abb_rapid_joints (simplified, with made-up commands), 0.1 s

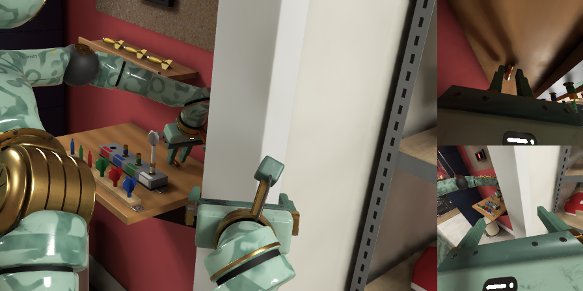R joints -10 38 59 142 -86 81 -54, 367 -303 264, 63 75 -17, 77 -64 0, 110. L joints 103 15 -113 50 -131 101 -92, 681 265 23, 7 44 -89, -99 16 0, 25. Torso joints 204. Base. Camera -90 -760 616, 61 69 -39, 77 -63 9
T_ROB_R: MoveAbsJ [-9.5,38.0,58.9,142.1,-85.7,81.4,-53.8], v10, fine, tool0;
T_ROB_R: g_MoveTo 110.0;
T_ROB_L: MoveAbsJ [103.5,15.0,-113.1,49.5,-130.7,100.6,-92.5], v10, fine, tool0;
T_ROB_L: g_MoveTo 25.2;
Set_torso [203.7];
Set_base [0.0,0.0,0.0];

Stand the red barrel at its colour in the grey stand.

T_ROB_L: MoveAbsJ [102.7,14.6,-113.0,48.6,-130.7,100.0,-92.4], v40, fine, tool0;
Set_base [-0.1,0.0,0.0];
